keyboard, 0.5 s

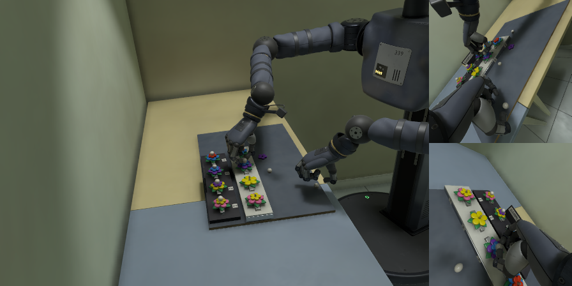R 33 613 959, 0 100 0, -81 0 -58, 4, tips 18 32 107, 18 58 108, 7 43 74, -10 40 66, -22 39 60. L 238 637 852, 0 100 0, 91 0 -41, 24, tips 17 -19 106, 16 -74 108, 7 -43 74, -10 -40 66, -22 -39 60. Camera 667, -5 49 87, 100 9 0

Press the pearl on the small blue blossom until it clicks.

R> r2 x3 thumb 0 3 -2 index 1 -3 -1 middle 1 0 -5 ring 0 0 -5 little 0 0 -4 L> x1
